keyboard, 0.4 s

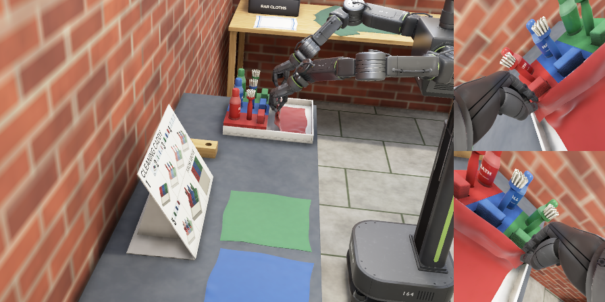R 259 883 2093, -5 100 1, -99 -5 13, 0, tips 14 31 104, 19 44 105, 6 41 106, -8 36 47, -18 36 43. L 230 884 1872, -5 100 1, 99 5 -13, 0, tips 13 -32 103, 20 -42 105, 4 -39 104, -8 -36 47, -18 -35 43. Base. Camera 996, 2 50 87, 100 -4 0

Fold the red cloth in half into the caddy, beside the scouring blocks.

-
